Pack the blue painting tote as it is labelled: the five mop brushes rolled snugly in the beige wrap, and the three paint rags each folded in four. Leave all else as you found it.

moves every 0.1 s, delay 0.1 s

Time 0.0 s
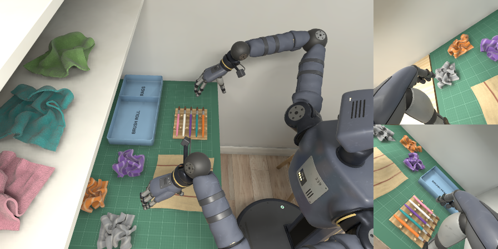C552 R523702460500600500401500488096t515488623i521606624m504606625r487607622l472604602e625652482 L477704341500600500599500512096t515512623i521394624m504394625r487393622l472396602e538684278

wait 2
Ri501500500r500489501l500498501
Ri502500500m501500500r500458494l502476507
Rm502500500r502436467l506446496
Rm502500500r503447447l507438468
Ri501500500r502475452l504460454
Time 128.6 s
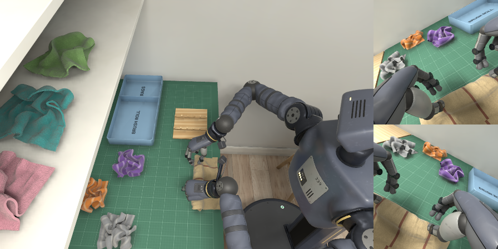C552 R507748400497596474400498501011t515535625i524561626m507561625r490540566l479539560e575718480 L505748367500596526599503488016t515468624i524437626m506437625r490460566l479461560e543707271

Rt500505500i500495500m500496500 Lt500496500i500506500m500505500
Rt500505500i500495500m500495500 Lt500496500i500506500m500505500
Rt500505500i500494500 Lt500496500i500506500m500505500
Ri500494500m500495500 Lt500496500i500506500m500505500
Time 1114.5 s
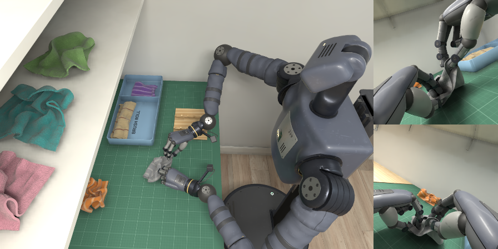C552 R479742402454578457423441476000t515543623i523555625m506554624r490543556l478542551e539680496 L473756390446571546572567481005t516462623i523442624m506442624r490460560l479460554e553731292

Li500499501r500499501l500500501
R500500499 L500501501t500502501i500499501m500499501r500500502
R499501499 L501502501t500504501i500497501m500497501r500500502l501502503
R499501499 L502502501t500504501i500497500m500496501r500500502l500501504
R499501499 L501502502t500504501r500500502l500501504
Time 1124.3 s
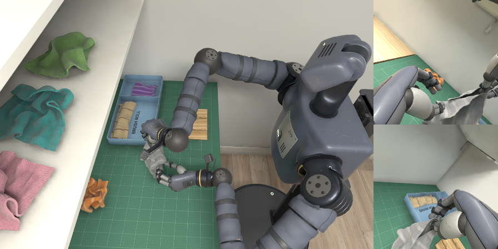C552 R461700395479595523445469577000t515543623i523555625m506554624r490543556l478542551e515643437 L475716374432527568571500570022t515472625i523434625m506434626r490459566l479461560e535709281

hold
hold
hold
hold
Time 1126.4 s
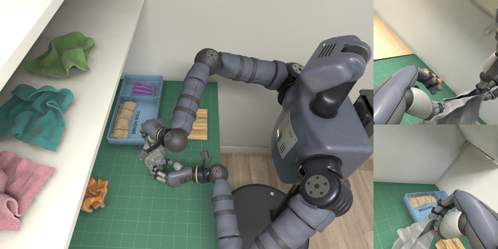C552 R461699395479595523445469578000t515543623i523555625m506554624r490543556l478542551e515643437 L471715378431526568570500571021t515471625i523435625m506435626r490459566l479461560e535714286

L492501508e500507510
L492500507e501507510
L493501507e502507509
L494502506e502508509
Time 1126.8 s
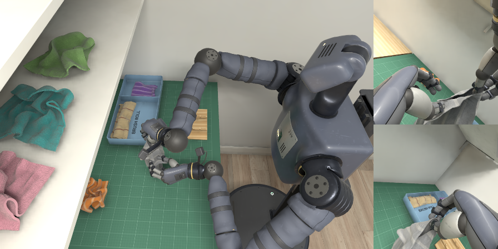C552 R461699395479595523445469578000t515543623i523555625m506554624r490543556l478542551e515643437 L467716381431526568571500571021t515471625i523435625m506435626r490459566l479461560e535717290

L495502506e502508509
L495502506e502508509
L494502506e503507509
L494502505e503507509
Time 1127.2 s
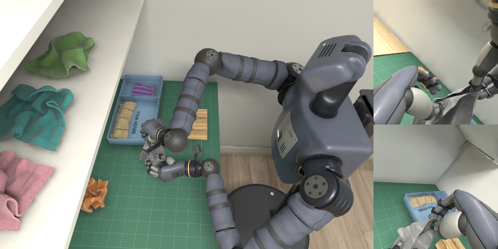C552 R461700395479595523445469578000t515543623i523555625m506554624r490543556l478542551e515643436 L464716384431526568571500571021t515471625i523435625m506435626r490459566l479461560e536720294

L495502505e502507509
L495502505e502507509
L497501504e502504506
hold
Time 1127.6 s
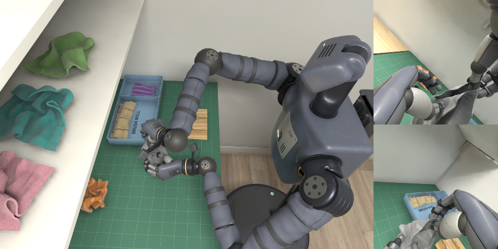C552 R461700395479595523445469578000t515543623i523555625m506554624r490543556l478542551e515643437 L462717386431526568571500571021t515471625i523435625m506435626r490459566l479461560e537723298

hold
hold
hold
hold
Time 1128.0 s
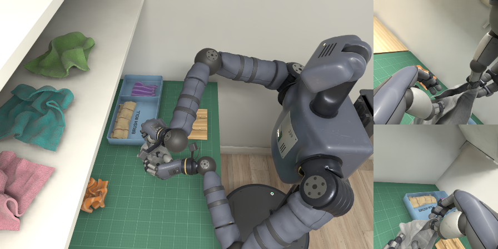C552 R461699395479595523445469578000t515543623i523555625m506554624r490543556l478542551e515643437 L462717387431526568571500571021t515471625i523435625m506435626r490459566l479461560e537723299

hold
hold
hold
hold
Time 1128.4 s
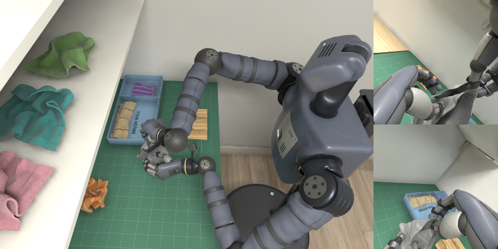C552 R461700395479595523445469578000t515543623i523555625m506554624r490543556l478542551e515643437 L462718387431526568571500571021t515471625i523435625m506435626r490459566l479461560e537723299

hold
hold
hold
hold
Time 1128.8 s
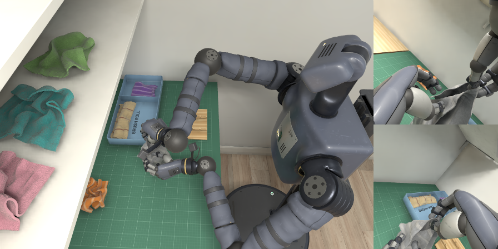C552 R461700395479595523445469578000t515543623i523555625m506554624r490543556l478542551e515643437 L462718387431526568571500571021t515471625i523435625m506435626r490459566l479461560e537723299

hold
Lt500498500i500502500m500502500
Lt500496499i500501500m500502499
Lt500498500m500502500
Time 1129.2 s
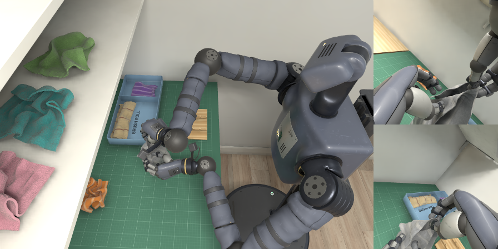C552 R461699395479595523445469578000t515543623i523555625m506554624r490543556l478542551e515643437 L462718387431526568571500571019t515470625i523436625m506436626r490459566l479461560e537723299

Lt500496499i500501499m500502499
Lt501493498i500504499m500504499r500500498l500500498
Lt501488497i500506499m500506498r500500497l500500497
Lt501490497l501500497
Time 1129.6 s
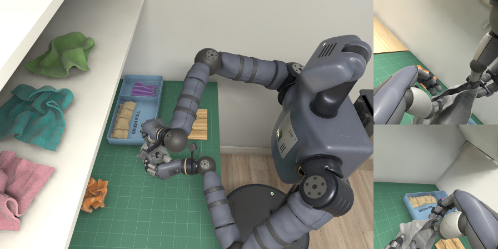C552 R461699395479595523445469578000t515543623i523555625m506554624r490543556l478542551e515643437 L462718387431526568571500571010t516464623i523439625m506439624r490459565l479461559e537723299

Lt500493498i499504499r499500497l501500497
L501500501t500496499i499503499m500503499r499500497
Ll500500497
Lt500497499r500500497
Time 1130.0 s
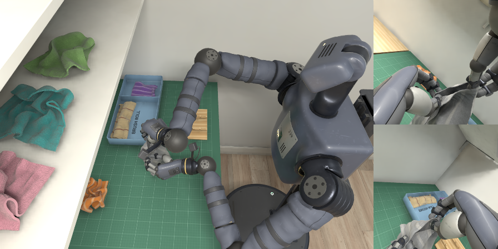C552 R461700395479595523445469578000t515543623i523555625m506554624r490543556l478542551e515643437 L462718387431526568570500571000t516456621i523443624m506444623r490459562l479461556e537723299

Li500503500m500502500l500500498
L501500501t500497499r500499497l500499498
Li500503499r500499497
Lt500496499i500503499m500502499l500499498
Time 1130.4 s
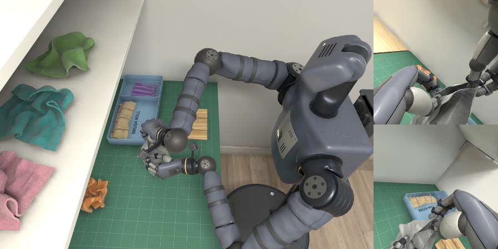C552 R461700395479595523445469578000t515543623i523555625m506554624r490543556l478542551e515643437 L462718387431526568571500571000t516456621i523444624m506445623r490459558l479460553e537723299

Li500503499r500499498l500499499
Ll500499499
Lr500499499l500499499
Lt500496499i499504499r500499499l500499499
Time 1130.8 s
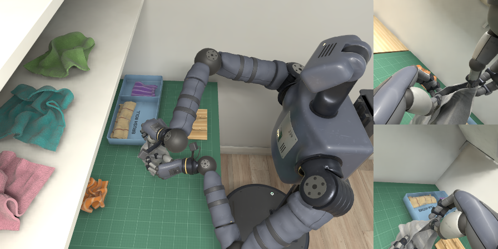C552 R461700395479595523445469578000t515543623i523555625m506554624r490543556l478542551e515643437 L462718387431526568571500571000t516456622i524444624m506445623r490458556l478459551e537724299

hold
Lm500503500
Lt500495498m500503499
hold
Li499504499
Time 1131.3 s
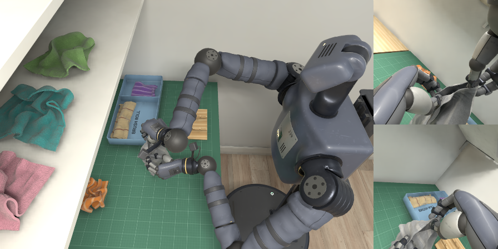C552 R461700395479595523445469578000t515543623i523555625m506554624r490543556l478542551e515643437 L462718387431526568570500571000t516456622i523444625m506445624r490457556l478458551e537724299

Lm499503499
hold
hold
Lm500503499
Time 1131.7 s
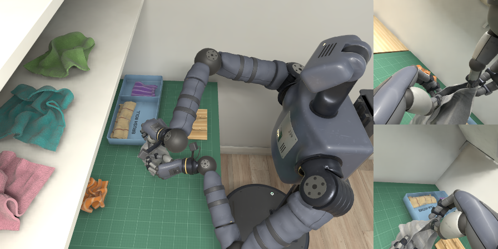C552 R461700395479595523445469578000t515543623i523555625m506554624r490543556l478542551e515643437 L462718387431526568570500571000t516456622i523444625m506446624r490457556l478458551e537724299

hold
Li500504498
Rt501508497
Rt501506498i500496499m499497499r500499501l501500501
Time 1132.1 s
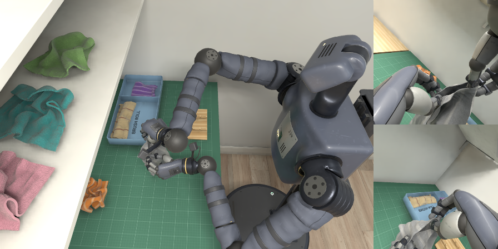C552 R461700395479595523445469578000t515543623i523555625m506554624r490543556l478542551e515643437 L462718387431526568570500571000t516456622i523445625m506446624r490457556l478458551e537724299

R501500500500499500500t501500500i500499500m499500500r500498503l501500503
Rt500493501i500504501m500504501r500499506l500499505
R501499501500499500500i500503500r500498508l500498505
R501499501500499500500t499489501i500507500m501508501
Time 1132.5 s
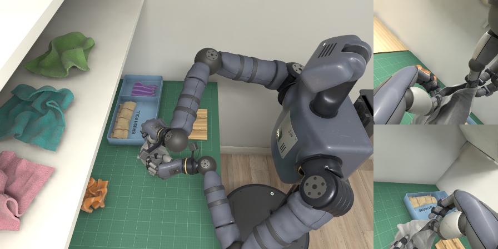C552 R461700395479595523444469577001t515540623i523556625m506556625r490542560l478541554e515643437 L462718387431526568570500571000t516456622i524445624m506446624r490457556l478458551e537724299

R501499501500499500500t500496501i500502500m500502500l500500503
R501500501500499500500t500493500i500506500m500506500r500500502l500500502
R500500501500499500500t500496500
R500500500500499500500l501499502
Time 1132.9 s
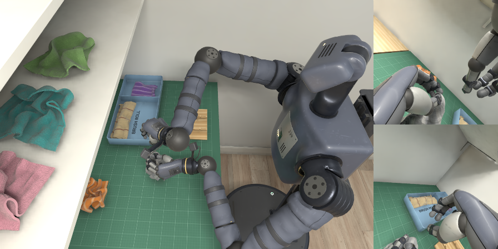C552 R461699396479595523443469576015t515532624i523562625m506562625r490540566l478540558e515643438 L462718387431526568570500571000t516456622i524445624m506446624r490457556l478458551e537724299

hold
hold
hold
hold
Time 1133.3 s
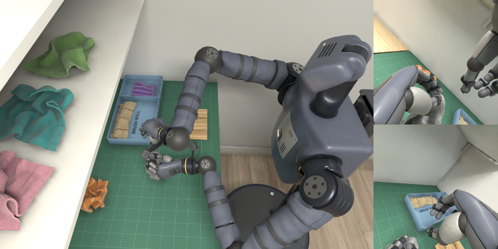C552 R461699396478595523443469576020t515529624i523564625m506564625r490540566l479539560e515643438 L462718387431526568570500571000t516456622i524445624m506446624r490457556l478458551e537724299

R502498509498493501500 L499497496496504498500
R504497517497486502500 L498494492491508497500
R505496520497483503500 L497492492489510497500
R505496520497483503500t500499500i500501500 L497493492489510496500
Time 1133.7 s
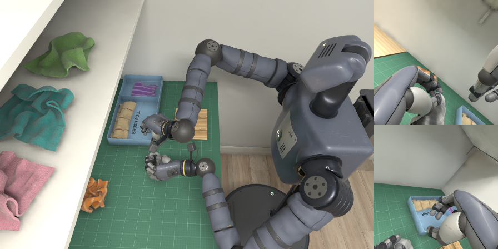C552 R462699400474595517433469568020t515529624i523564625m506564625r490540566l479539560e516641446 L462716385438534570576504565000t516456622i524445624m506446624r490457556l478458551e536720295

R504496519496483502500e514491545 L497492491490510496500
R504496518496483502500m500501500 L497493491490510496500
R504498518497483502500 L497493492489510497500
R505500518497483502500 L497491492489510497500e491472483
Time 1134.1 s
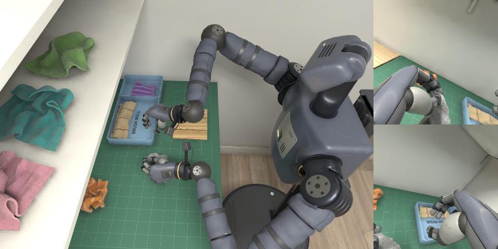C552 R464697408467594504419470551021t515529624i523565625m506565625r490540566l479539560e522638465 L461714381451548573585509552000t516456622i524445624m506446624r490457556l478458551e533711287

R505502517494485503500 L497489493489510497500
R504505515491489503500 L497486493489510498500
R504508513488492502500 L497483494489509500500
R504509512487493502500 L496481494488509501500
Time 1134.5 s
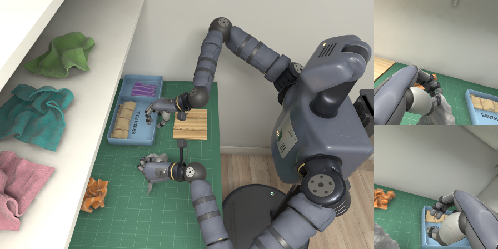C552 R465698414464593488412470536022t515529624i523565625m506565625r490540566l479539560e530641483 L460709378463561570592513537000t516456622i524445624m506446624r490457556l478458551e529700280

R505510512486494502500 L497480496488509501500
R505511511486494502500t500499500i500501500m500501500e522517528 L497480496489509501500
R505512510486494502500 L497480496489509501500
R505513509486494502500 L497479496489509501500e494472496
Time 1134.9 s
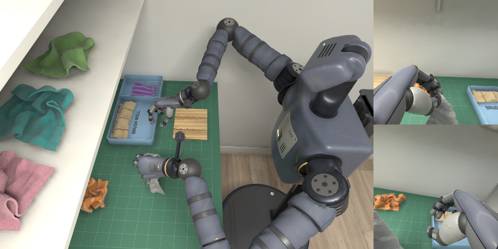C552 R467703418463587466409475533022t515528624i523565625m506566625r490540566l479539560e539649496 L459701376471572563596520522000t516456622i524445624m506446624r490457556l478458551e526689277

R504513508486494502500 L498479497488509501500
R504513507486495502500 L498480497488509501500
R504512505486497501500 L498481498490509502500
R504510502485499500500 L498481498491510504500
